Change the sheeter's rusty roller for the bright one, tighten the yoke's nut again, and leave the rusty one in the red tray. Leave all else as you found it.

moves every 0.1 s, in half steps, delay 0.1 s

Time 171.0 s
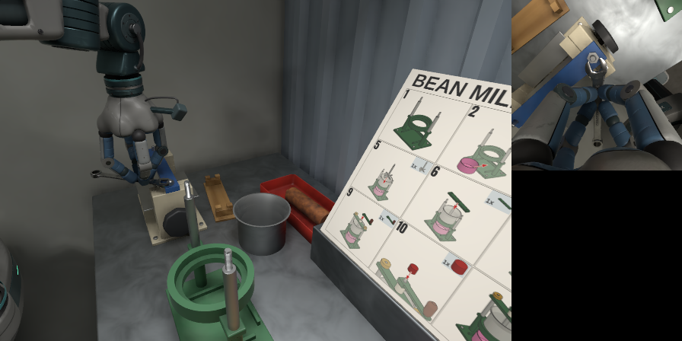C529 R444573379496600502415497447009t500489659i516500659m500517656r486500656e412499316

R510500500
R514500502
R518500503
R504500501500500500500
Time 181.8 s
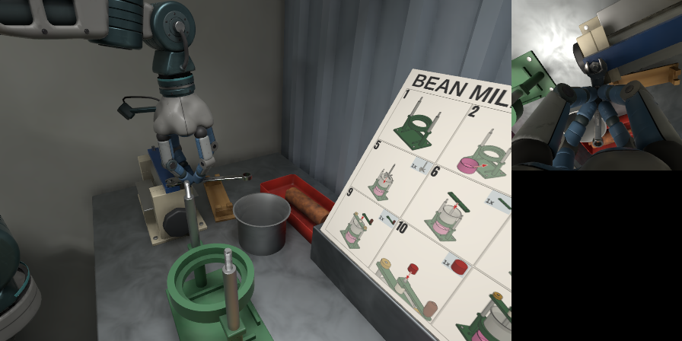C529 R470573378504600500567497574010t500488659i515500658m500517656r487500656e417500327

R502498490500520500500
R500498488498528500500
R500498484498536500500
R499498482500542502500
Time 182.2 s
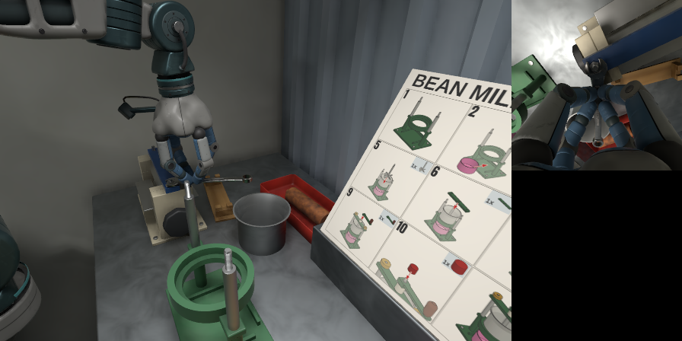C529 R470573377505600500573497568010t500488659i515500658m500517656r487500656e417500326

R497498481500544502500
R496498483498540500500
R496498485498536500500
R496498487498530502500
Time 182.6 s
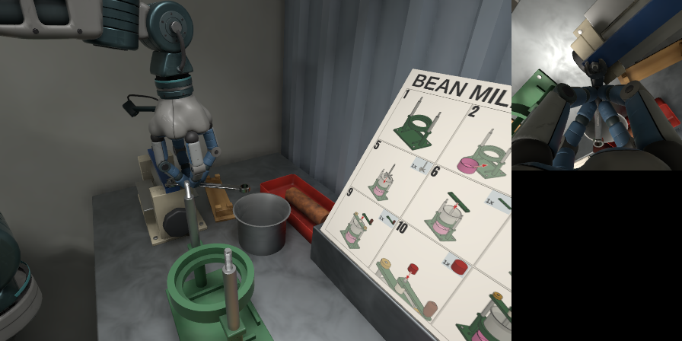C529 R470573375505600499587496549010t500488659i515500658m500517656r487500656e416499325

R498498488498524502500
R498498490500518502500
R497498491500516502500
hold
